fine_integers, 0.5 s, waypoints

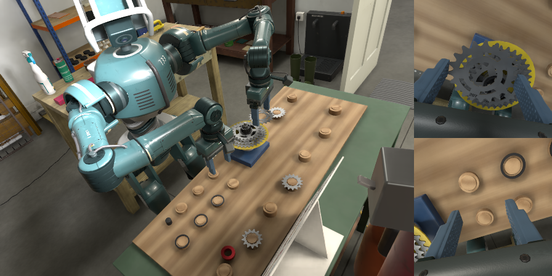R 422 -63 128, 0 2 -100, -14 -99 -2, 56. L 438 160 176, -1 -1 -100, 16 -99 0, 84. Base. Camera 868 -501 774, -56 51 -65, 76 62 -17
42184,-6293,12789,-31168,2208,-24,5632,43790,16031,17637,31276,2464,-144,8377,0,0,0

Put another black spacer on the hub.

43691,-17982,8259,-31194,2215,-146,5632,40015,12088,15804,31146,2637,-1464,7786,-2,25,0
